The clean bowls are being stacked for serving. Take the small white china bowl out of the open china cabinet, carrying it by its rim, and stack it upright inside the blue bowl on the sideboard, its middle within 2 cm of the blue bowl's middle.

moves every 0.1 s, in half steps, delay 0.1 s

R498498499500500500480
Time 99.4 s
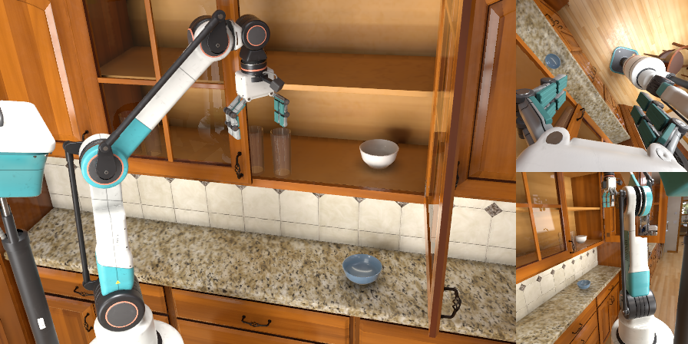C528 R489659597500600500412500453120e397658564

R509504507502498499500
R528516520505494495461
R548528536507492491500
R564534547510488488478
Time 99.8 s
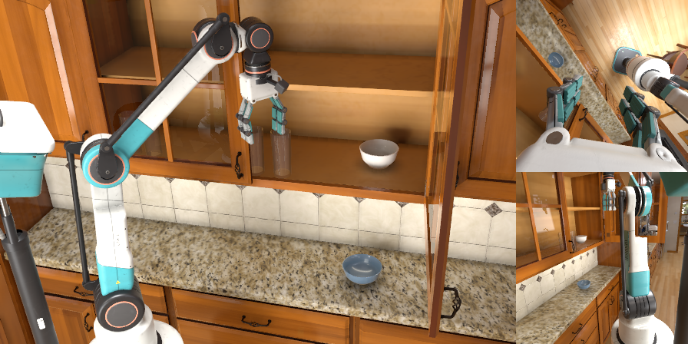C528 R494661600502600502413503451079e398659565

R568538552512486487500
R572540555514486487470
R572540555512486487500
R572542555512486487500
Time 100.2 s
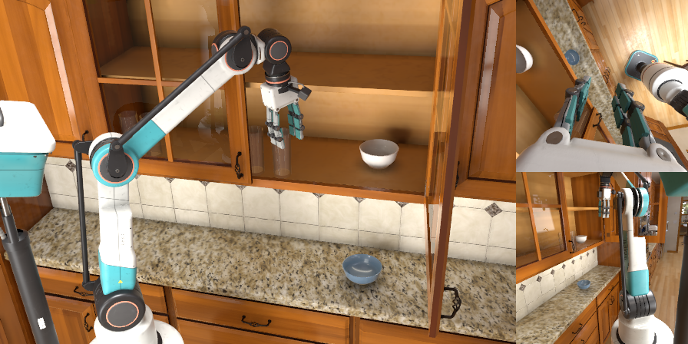C528 R510670612510599511419515443040e403659567

R572540555514488487500
R572540553514488485500
R572540553513486485500
R572540555513486485500
